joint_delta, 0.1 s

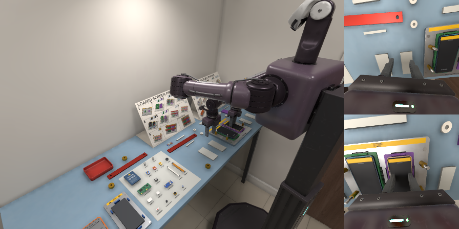R joints 78 39 -107 98 -66 -13 -44, 432 -166 39, 0 0 -100, 20 -98 0, 36. L joints 87 31 -111 109 -69 -9 -13, 390 99 90, -1 0 -100, 0 -100 0, 44. Torso joints 846. Base. Camera -250 796 774, 72 -47 -51, -55 -83 -1

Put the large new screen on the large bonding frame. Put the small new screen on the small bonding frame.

R499496500496499500501499 B500500500
